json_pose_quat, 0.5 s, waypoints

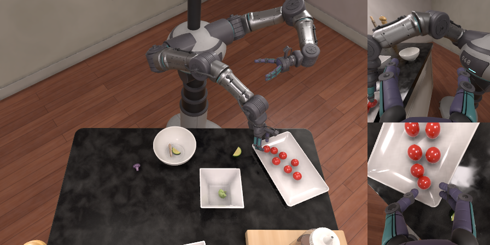R 502 -27 946, 37 14 -92, 36 -93 0, 31, tips 0 -21 96, 8 21 97, -8 21 97. L 310 82 1091, -28 -95 -14, -94 30 -16, 83, tips 0 50 96, 8 -49 97, -8 -49 97. Camera 819 -529 1859, -49 28 -83, 50 86 -1
{"right": {"position": [0.502, -0.027, 0.946], "rotation": [0.037, -0.963, -0.177, -0.201], "gripper": 0.031, "thumb": [0.000, -0.021, 0.096], "index": [0.008, 0.021, 0.097], "middle": [-0.008, 0.021, 0.097]}, "left": {"position": [0.310, 0.082, 1.091], "rotation": [0.492, 0.400, -0.640, 0.433], "gripper": 0.083, "thumb": [0.000, 0.050, 0.096], "index": [0.008, -0.049, 0.097], "middle": [-0.008, -0.049, 0.097]}}

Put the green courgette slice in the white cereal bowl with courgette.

{"right": {"position": [0.486, -0.051, 0.966], "rotation": [-0.020, -0.977, 0.095, -0.188], "thumb": [0.000, -0.022, 0.096]}, "left": {"position": [0.310, 0.082, 1.092]}}
